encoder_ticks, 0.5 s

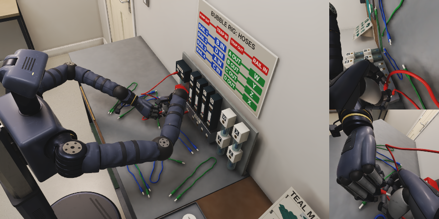R joints 74 26 -75 64 104 -68 -40, 613 -72 68, -15 4 -99, 28 96 0, 1, tips 17 35 106, 19 56 108, 6 45 63, -10 43 56, -22 42 51. L joints 70 28 -88 99 41 -26 -34, 589 -69 80, 80 -22 -56, 26 96 0, 11, tips 15 -28 124, 16 -66 126, 6 -43 74, -10 -40 65, -22 -39 60. Torso joints 673. Base. Camera -78 -871 1157, 47 53 -71, 75 -66 0
2895,2342,1200,2778,3229,1277,1590,1,17,35,106,19,56,108,6,45,63,-10,43,56,-22,42,51,2841,2362,1050,3173,2514,1754,1660,11,15,-28,124,16,-66,126,6,-43,74,-10,-40,65,-22,-39,60,673,0,0,2048

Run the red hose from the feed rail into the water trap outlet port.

2895,2342,1200,2778,3229,1277,1590,0,18,42,103,19,50,104,6,45,63,-11,43,56,-22,42,51,2844,2361,1049,3170,2518,1756,1659,0,15,-35,124,17,-56,125,6,-43,74,-10,-40,66,-21,-39,60,673,0,0,2048
